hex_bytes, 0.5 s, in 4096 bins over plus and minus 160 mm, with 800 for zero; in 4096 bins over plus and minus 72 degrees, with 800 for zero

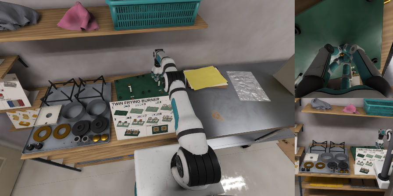R 86 806 809, 0 100 0, 52 0 -85, 7, tips 0 -14 146, 6 -12 144, 12 -3 142, 6 6 139, -9 12 142. Base. Camera 896, 0 81 59, 100 0 0

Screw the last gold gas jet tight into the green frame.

83580C8248038087FDEBA8008008007FD8007F48008008008008008008067F17FE7FD802802
